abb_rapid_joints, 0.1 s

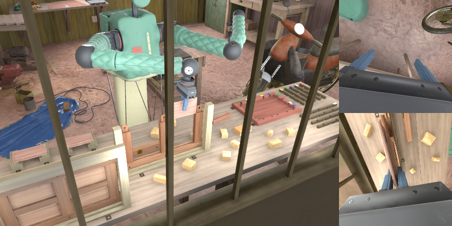R joints 105 30 -101 84 99 -93 -33, 888 -136 298, -1 -12 -99, -100 9 0, 13. L joints 88 15 79 124 86 101 41, 247 768 282, 0 0 -100, 0 100 0, 110. Torso joints 661. Base. Camera 1906 -812 1038, -73 43 -54, 51 86 0
T_ROB_R: MoveAbsJ [104.6,30.2,-101.3,83.6,98.9,-93.3,-33.2], vmax, fine, tool0;
T_ROB_R: g_MoveTo 13.5;
T_ROB_L: MoveAbsJ [87.5,15.2,78.9,124.0,85.7,101.4,40.6], vmax, fine, tool0;
T_ROB_L: g_MoveTo 110.0;
Set_torso [661.0];
Set_base [0.0,0.0,0.0];

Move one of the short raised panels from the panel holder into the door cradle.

T_ROB_R: MoveAbsJ [104.4,30.3,-102.2,84.1,98.8,-92.2,-33.0], vmax, fine, tool0;
T_ROB_R: g_MoveTo 0.0;
T_ROB_L: MoveAbsJ [87.4,15.2,79.1,124.0,85.8,101.3,40.6], vmax, fine, tool0;
Set_torso [662.7];
Set_base [0.1,0.0,0.0];
